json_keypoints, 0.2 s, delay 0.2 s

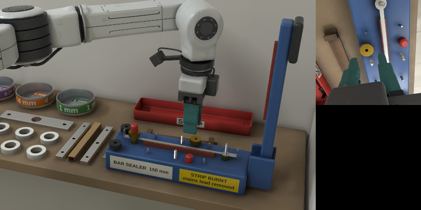R 784 -414 104, 0 0 -100, -98 18 1, 32. Camera -92 -416 618, 88 8 -48, 10 -99 3
{"arm": {"points": [784.6, -414.9, 223.6, 809.6, -419.0, 103.5, 758.5, -409.9, 103.7]}}

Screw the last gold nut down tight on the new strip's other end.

{"arm": {"points": [784.8, -417.2, 213.4, 810.4, -421.9, 93.4, 759.3, -412.7, 93.4]}}
